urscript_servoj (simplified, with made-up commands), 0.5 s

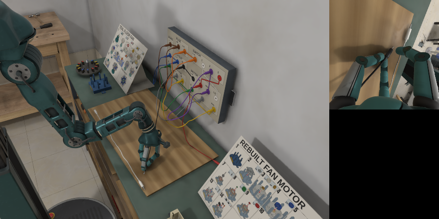R joints 15 10 104 -15 -88 165, 407 -176 879, -33 -30 -90, -94 22 27, 21, tips 0 -8 152, 35 20 153, -6 4 153. Torso joints 724. Base. Camera 121 -834 1766, 38 67 -63, 88 -48 2
servoj([0.2639, 0.1797, 1.8154, -0.2702, -1.5286, 2.8734])
rq_move(219)
set_thumb([0.000, -0.008, 0.152])
set_index([0.035, 0.020, 0.153])
set_middle([-0.006, 0.004, 0.153])
set_torso([0.724])
set_base([0.000, 0.000, 0.0000])

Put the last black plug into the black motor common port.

servoj([0.1073, 0.2786, 1.5450, -0.5783, -1.5779, 2.8796])
rq_move(221)
set_index([0.035, 0.021, 0.152])
set_middle([-0.005, 0.003, 0.152])
set_base([0.000, 0.000, 0.0001])
